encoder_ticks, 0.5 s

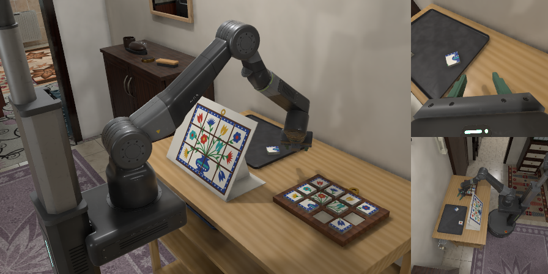R joints 9 64 66 60 35 85, 737 -41 93, 52 43 -74, 63 -77 -1, 60. Torso joints 517. Base. Camera -317 -1002 854, 49 75 -45, 82 -57 -6
2145,2773,2802,2731,2441,3020,60,517,0,0,2048

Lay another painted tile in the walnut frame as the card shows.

2031,2828,2727,2709,2478,3004,60,517,0,0,2048
